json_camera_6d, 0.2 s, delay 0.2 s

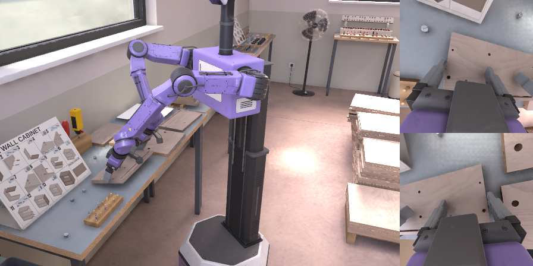R -315 92 1731, -47 80 36, 31 -23 92, 94. L -382 170 1545, -39 68 63, 30 -55 78, 94. Base. Camera 1663, 1 -91 -42
{"right": {"position": [-0.315, 0.092, 1.731], "rotation": [-0.825, -0.547, 0.141, 0.310, -0.230, 0.923], "gripper": 0.094}, "left": {"position": [-0.382, 0.170, 1.545], "rotation": [-0.872, -0.490, -0.009, 0.301, -0.549, 0.780], "gripper": 0.094}, "base": [0.000, 0.000, 0.000]}

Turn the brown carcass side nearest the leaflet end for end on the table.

{"right": {"position": [-0.339, 0.087, 1.727], "rotation": [-0.893, -0.442, -0.082, 0.017, -0.215, 0.977], "gripper": 0.094}, "left": {"position": [-0.343, 0.165, 1.555], "rotation": [-0.894, -0.370, -0.253, 0.024, -0.603, 0.797], "gripper": 0.094}, "base": [0.000, 0.000, 0.000]}
